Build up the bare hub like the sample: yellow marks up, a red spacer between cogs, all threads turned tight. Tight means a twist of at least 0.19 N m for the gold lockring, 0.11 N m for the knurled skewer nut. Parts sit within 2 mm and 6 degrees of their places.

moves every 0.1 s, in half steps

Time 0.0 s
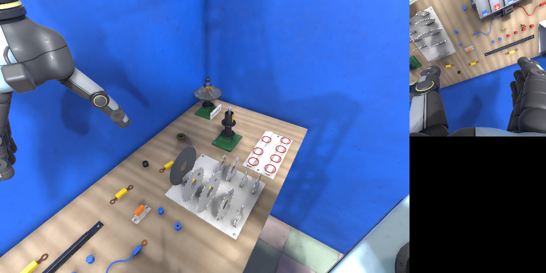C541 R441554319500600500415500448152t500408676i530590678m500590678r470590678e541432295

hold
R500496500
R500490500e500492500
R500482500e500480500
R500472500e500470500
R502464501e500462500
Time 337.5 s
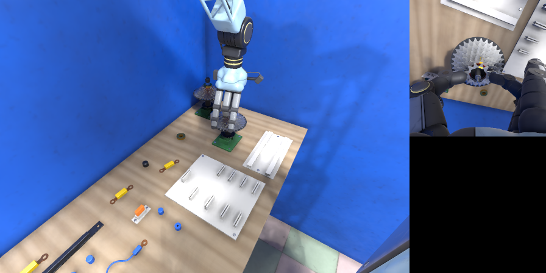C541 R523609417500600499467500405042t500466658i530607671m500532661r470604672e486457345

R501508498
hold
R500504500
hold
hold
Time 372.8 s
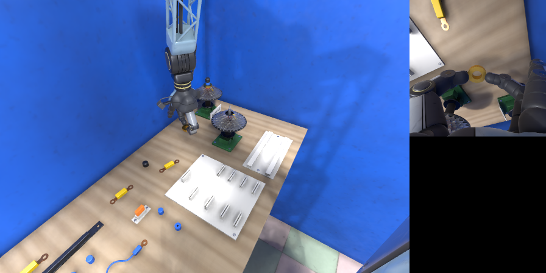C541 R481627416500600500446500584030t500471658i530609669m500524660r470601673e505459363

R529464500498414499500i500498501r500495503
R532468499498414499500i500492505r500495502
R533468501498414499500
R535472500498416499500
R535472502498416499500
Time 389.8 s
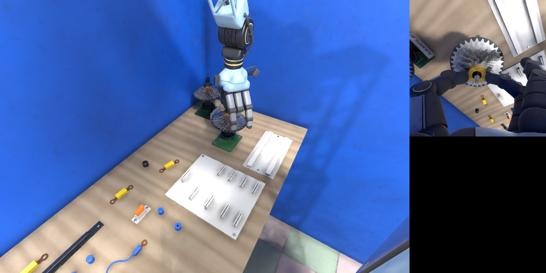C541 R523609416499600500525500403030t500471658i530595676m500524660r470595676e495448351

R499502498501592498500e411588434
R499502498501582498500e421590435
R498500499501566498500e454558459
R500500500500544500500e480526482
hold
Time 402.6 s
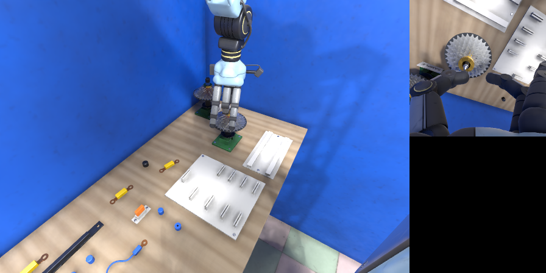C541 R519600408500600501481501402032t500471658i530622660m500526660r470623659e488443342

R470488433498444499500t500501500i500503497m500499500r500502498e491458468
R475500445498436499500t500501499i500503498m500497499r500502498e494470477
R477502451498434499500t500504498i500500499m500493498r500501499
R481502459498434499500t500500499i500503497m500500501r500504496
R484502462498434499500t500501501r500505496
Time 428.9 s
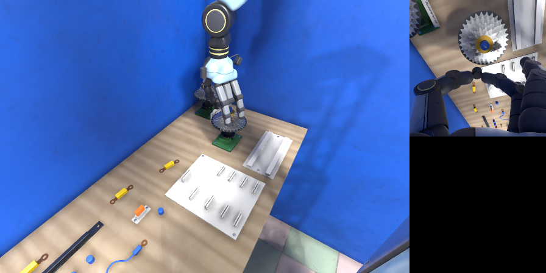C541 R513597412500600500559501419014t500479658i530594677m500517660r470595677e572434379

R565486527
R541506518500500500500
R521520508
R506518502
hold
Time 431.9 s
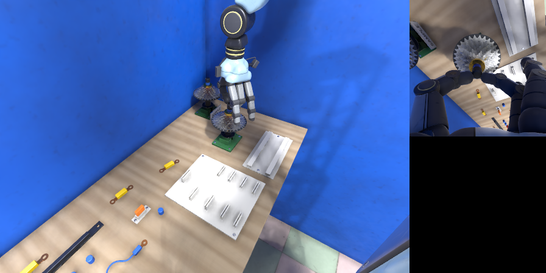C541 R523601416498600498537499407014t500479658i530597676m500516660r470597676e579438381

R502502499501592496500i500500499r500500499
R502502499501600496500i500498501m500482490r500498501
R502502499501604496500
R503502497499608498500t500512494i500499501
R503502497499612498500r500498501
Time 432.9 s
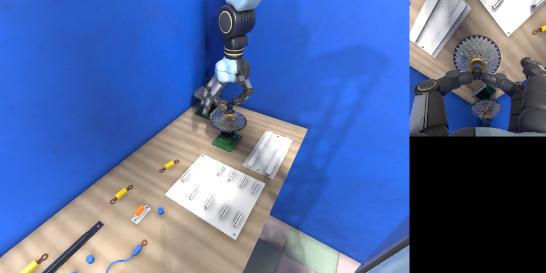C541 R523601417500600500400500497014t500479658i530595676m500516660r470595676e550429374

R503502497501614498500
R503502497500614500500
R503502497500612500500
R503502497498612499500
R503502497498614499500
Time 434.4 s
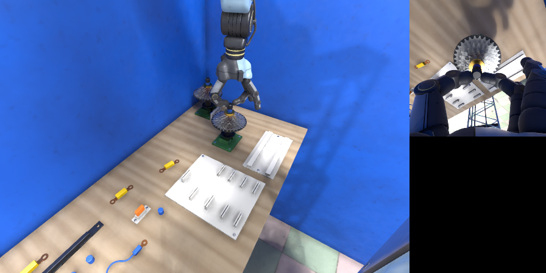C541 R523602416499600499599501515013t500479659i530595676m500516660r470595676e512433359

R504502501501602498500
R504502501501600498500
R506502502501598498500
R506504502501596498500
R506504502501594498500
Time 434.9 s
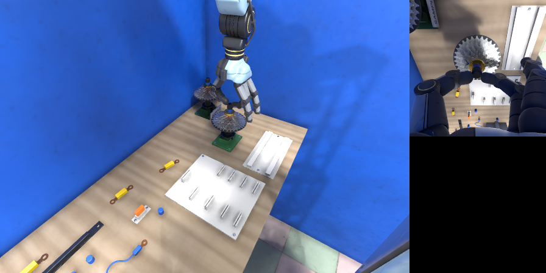C541 R522602416499600500575500433013t500479659i530595676m500516661r470595676e501438353

R506502502501594498500e454534474
R508502502501592498500e450540471
R508504500501590498500e449546468
R508504500499592498500e434566456
R508504500499592498500e421594443
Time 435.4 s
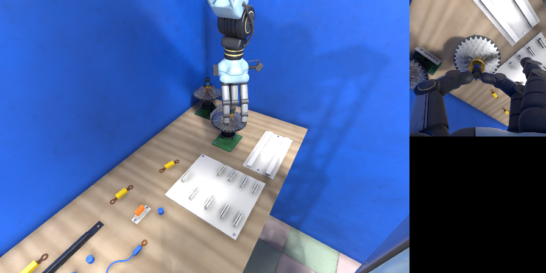C541 R522602416500600500502500400013t500479659i530595676m500516661r470595676e487449344

R506502500501582498500e430594446
R506502500500566500500e463560470
R508502500500540500500
R509502498500516500500
hold
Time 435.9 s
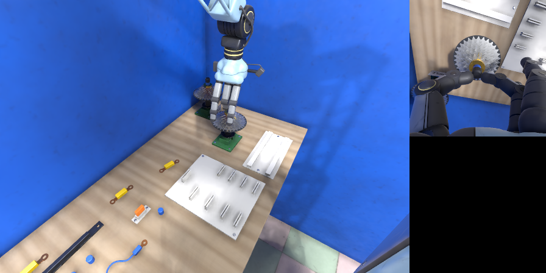C541 R522602416499600500462500407013t500479659i530595676m500516661r470595676e478461337

hold
R507502498500498500500t500507496m500489494
R506502500500494500500t500501499m500498499
R504502499t500499500m500501500
R504502501499490498500
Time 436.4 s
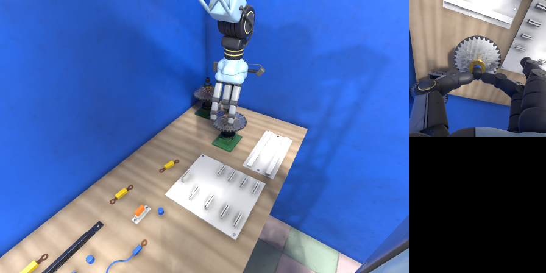C541 R522602416500600500465500406014t500479658i530595676m500517660r470595676e478461337

R502502501498468499500t500498500m500501500e500500500
R500502500500442500500t500498500m500501500
R502504499500422500500t500495500m500504500e535452531
R502504499500412500500t500493500i500513493m500509500r500514493e569412556
R501500502499408502500t500493500i500519489m500509500r500519489e596398572
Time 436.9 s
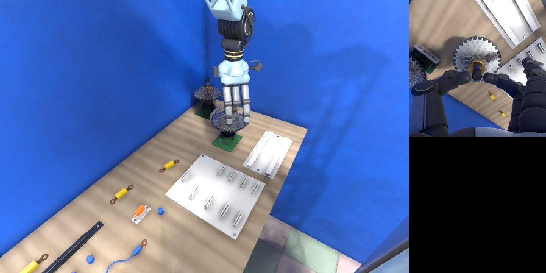C541 R523603416500600500524500403026t500474658i530601673m500523661r470601674e485452343

R500500500498406501500t500496500i500519489m500506500r500519489e601410567
R496498501500404500500i500516489m500502500r500515489
R498500501500404500500i500511491r500512490
R498502499498404499500i500507494r500509493
R500502500498402501500t500501500i500505496
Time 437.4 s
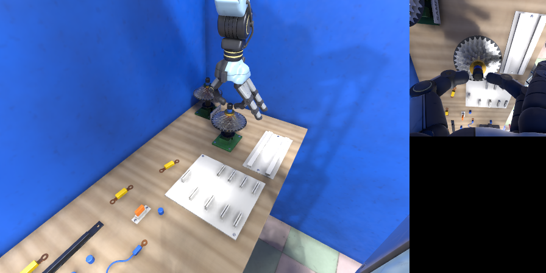C541 R522603416500600500590500456032t500471658i530621661m500527661r470623658e503438354

R502502501499398502500r500503498
R502502499499396502500
R501502498500394500500
R500502500500392500500
R502504499500390500500
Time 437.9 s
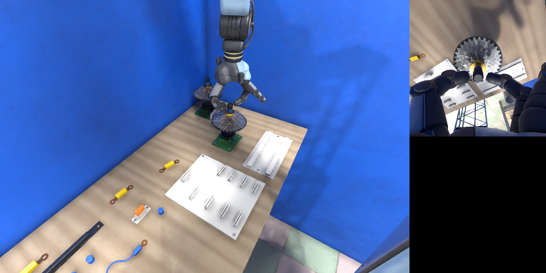C541 R522604416500600500588500548031t500472658i530625657m500527661r470625657e516433361

R502502501498390501500
R500502500498390501500
R500502500500388500500
R501504498500388500500
R501504498499388502500
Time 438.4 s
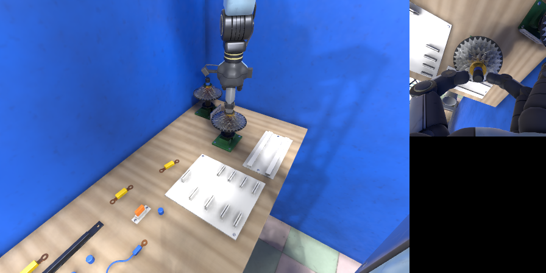C541 R523604416500600500506500600031t500472658i530625657m500527661r470625657e529431367

R500504500498388501500
R502502501498388499500
R500502500500388500500
R501502498499388502500
R501502498499388502500
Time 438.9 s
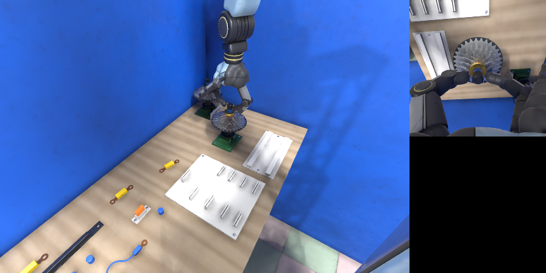C541 R523605416500600500418500557031t500472658i530625657m500527661r470625657e542431372

R502502501499390502500
R500502500500390500500
R500502500500388500500
R500500500500388500500
R502500501500388500500
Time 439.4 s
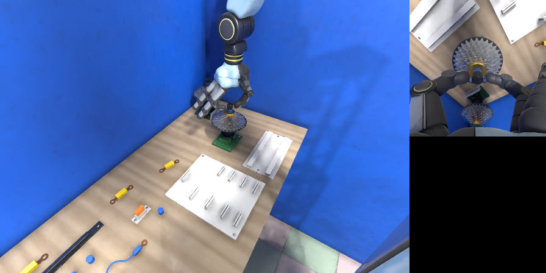C541 R523605416500600500408500460031t500472658i530625657m500527661r470625657e555432376

R500500500499388502500
R500500500499390502500
R502500501500392500500
R500500500500404500500e539512509
R498500499500424500500
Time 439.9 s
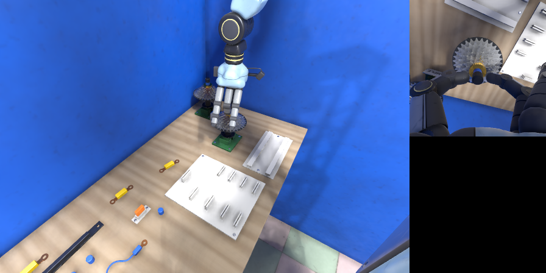C541 R523605416500600500478500402031t500472658i530625657m500527661r470625657e569436380

R498500499500452500500
R501500498500478500500
hold
hold
hold
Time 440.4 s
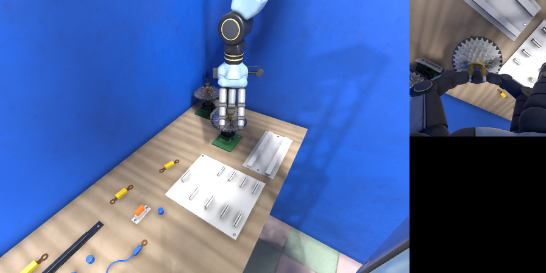C541 R523605416500600500493500400031t500472658i530625657m500527661r470625657e571437380

R500500500500504500500t500503500m500496500
R500500500500506500500t500507500m500492500
R500500500500506500500t500510500m500489500
R499500498500506500500t500511500m500493500
R501500498499506502500t500497499m500494499
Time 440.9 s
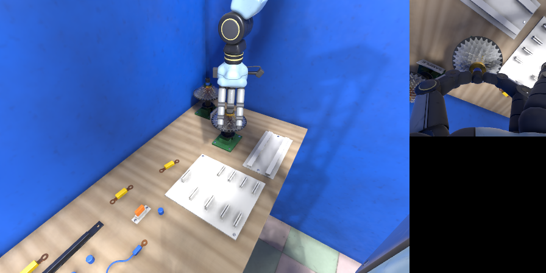C541 R523605416500600500489500401017t500478659i530625657m500519662r470625657e570437380

R501500498500510500500t500500497i500498502m500493496r500499501
R499502498500530500500t500504495i500494505m500487492r500495504
R498500499500556500500t500510494i500493506m500483490r500491507
R500498500500582500500i500493506m500485491r500492507
R499498502500600500500t500511496i500492506m500484492r500492506
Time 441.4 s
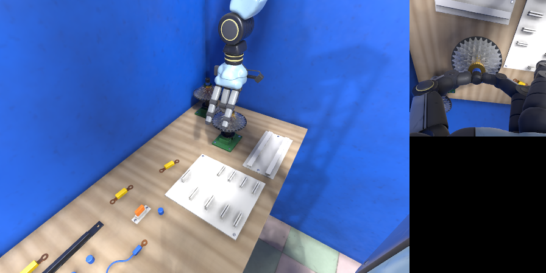C541 R523606416500600500445500416016t500477657i530618663m500516659r470617664e565435379

R499498502500610500500i500492506r500492506
R499498502501612498500i500492506r500492505
R500498500501610498500t500510495i500492505r500492505
R500498500500610500500m500483491r500492505
R500498500500610500500i500497502r500492505
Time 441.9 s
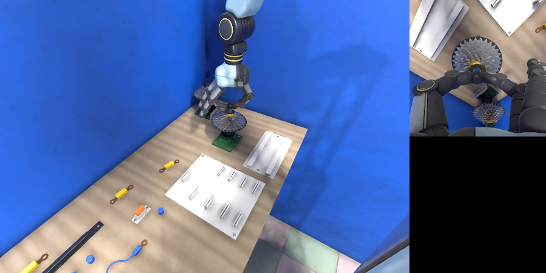C541 R523605416499600500400499501016t500478657i530605671m500517660r470605672e551432376

R500498500498610499500i500496502
R500498500499610498500
R500498500501610498500
R502498501501610498500i500497502
R502498501500610500500i500496502
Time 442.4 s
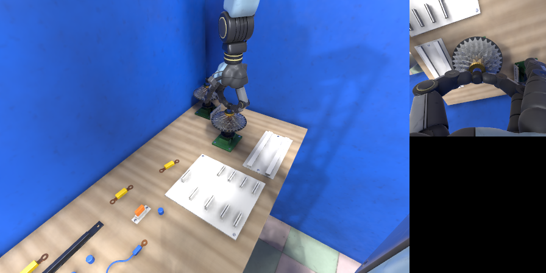C541 R523605417500600500447500585016t500478657i530601674m500517660r470600675e539431372

R502500499500610500500
R501498498500610500500i500499500
R501498498501610498500i500499500
R501500498501610498500
R501498498501610498500i500497501
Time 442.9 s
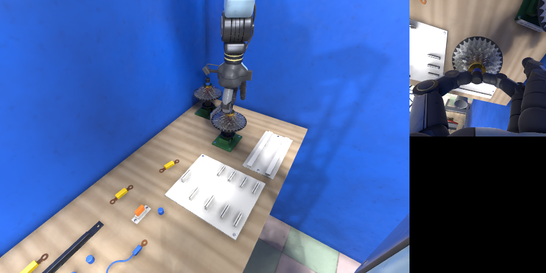C541 R523606417500600500543500590016t500478657i530598675m500517660r470600675e527432367

R501498498500610500500
R501500498500610500500e445512473
R501498498501610498500
R501498496501608498500
R499500498502604499500
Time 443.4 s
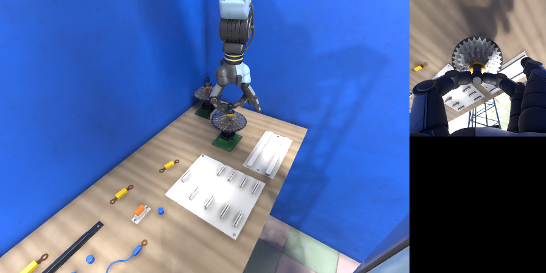C541 R523606416500600499599500514016t500478657i530596676m500517660r470600675e513436361

R499498498502602501500
R499498498500602500500
R499500498500600500500
R499498498501596498500
R499498498501594498500
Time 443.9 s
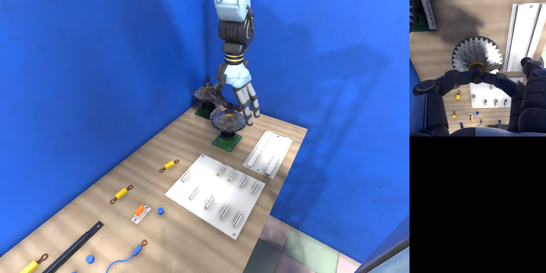C541 R523606416500600500573500431016t500478657i530596676m500517660r470600675e502441355

R498500499501594498500
R498498499500594500500e458526473
R499500498500594500500e435552458
R499500498501594498500e414580439
R498498499502584499500e427572443
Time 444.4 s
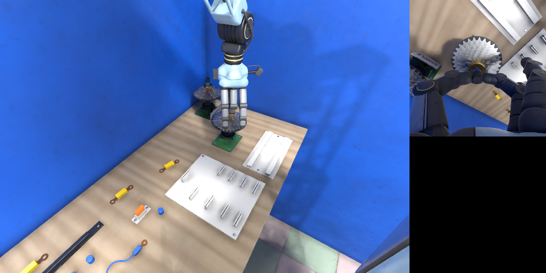C541 R522606416500600499497499400016t500478657i530596676m500517660r470600675e487453345

R498498499502568499500
R500498500500542500500
hold
hold
Rt500509496i500499500m500484492
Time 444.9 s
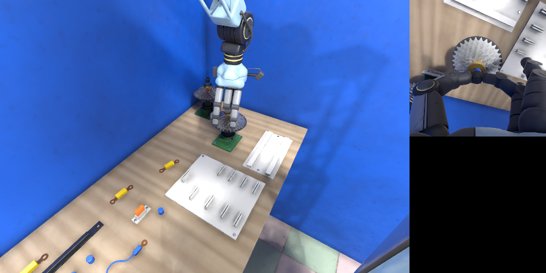C541 R522606416500600499472499404016t500478658i530595676m500517660r470600675e482458341

R500498500502494501500t500504498m500493497
R499498502502492501500t500499500i500501500m500499500
R499498502500488500500i500501500m500501500
R499500502501470498500e500500500
R502500501501446498500t500499499m500500499
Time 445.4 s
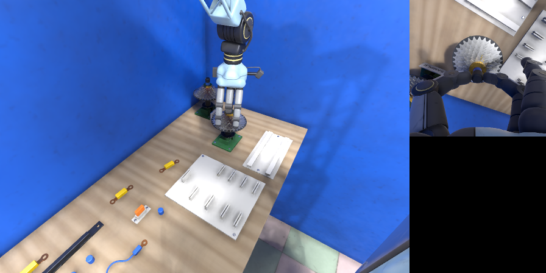C541 R522606416500600500488500401020t500476658i530596676m500519661r470600675e483457342

R502502499498424499500t500498500m500501499e540456533
R502502499498412499500t500494500i500505497m500506499r500504497e582420562
R503498503499406502500t500492501i500516491m500508500r500514491e585422558
R501496502499406502500t500496500i500519489m500506500r500519487
R497498497498408499500t500499500i500519488r500516489
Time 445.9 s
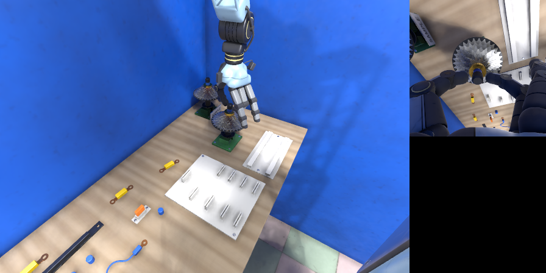C541 R522605416500600500563500422033t500470658i530612667m500526660r470614665e497444352

R497500497500408500500t500502500i500514490r500512491
R502500501500406500500i500509492r500507494
R504498501500404500500i500505495r500504496
R501500498498402499500i500502498
R498500499498398501500i500503497r500503497
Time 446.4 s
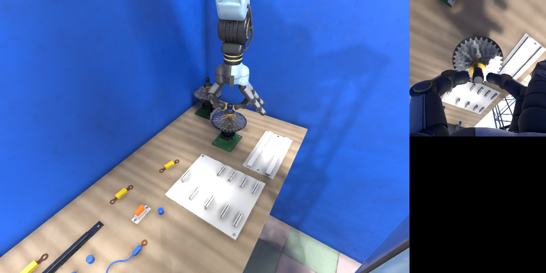C541 R522606416501600500600499497031t500472658i530620661m500526660r470619662e507438358

R502500501498396501500i500503497r500503497
R504500501499396502500i500503497r500503497
R500498500500394500500i500503497
R498498499500392500500i500506494r500503497
R498500499499390502500r500503497
